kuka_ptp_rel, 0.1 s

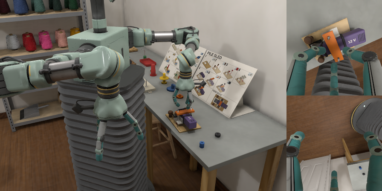R joints 7 101 6 115 -115 119 75, 327 -484 291, 0 0 -100, 0 100 0, 142, tips 0 -82 147, 71 41 147, -71 41 147. L joints 90 34 -102 120 -125 94 16, 411 117 118, 1 -2 -100, 73 -68 2, 46, tips 0 31 147, 27 -16 147, -26 -16 147. Torso joints 411. Base. Camera 648 -1017 732, -34 83 -44, 93 37 -3

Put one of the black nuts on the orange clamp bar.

L: PTP_REL {A1 0.55, A2 -1.12, A3 2.10, A4 -0.73, A5 0.41, A6 2.57, A7 7.60}
L: GRIP(38.9)
L: SET_thumb({thumb_x 0.0, thumb_y 1.8, thumb_z 1.0})
L: SET_index({index_x 3.1, index_y -1.9, index_z 1.0})
L: SET_middle({middle_x -3.9, middle_y -2.9, middle_z 1.0})
